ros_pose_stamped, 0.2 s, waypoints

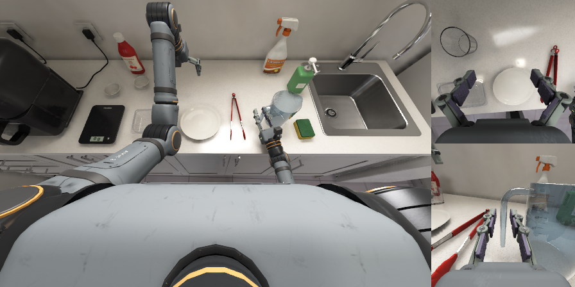R 500 -202 81, 96 26 11, 26 -97 4, 29. L 620 129 182, 23 -6 -97, -2 -100 6, 106. Camera 112 0 628, 39 0 -92, 0 -100 0
right_pose: {position: {x: 0.4995, y: -0.2023, z: 0.0807}, orientation: {x: -0.660, y: -0.103, z: -0.740, w: 0.082}}
right_gripper: {position: 0.0287}
left_pose: {position: {x: 0.6196, y: 0.1295, z: 0.1825}, orientation: {x: 0.993, y: -0.008, z: 0.115, w: 0.030}}
left_gripper: {position: 0.1060}

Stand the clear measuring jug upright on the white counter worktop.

right_pose: {position: {x: 0.4648, y: -0.2098, z: 0.0866}, orientation: {x: -0.660, y: -0.104, z: -0.740, w: 0.082}}
left_pose: {position: {x: 0.6198, y: 0.1294, z: 0.1823}, orientation: {x: 0.993, y: -0.008, z: 0.115, w: 0.029}}
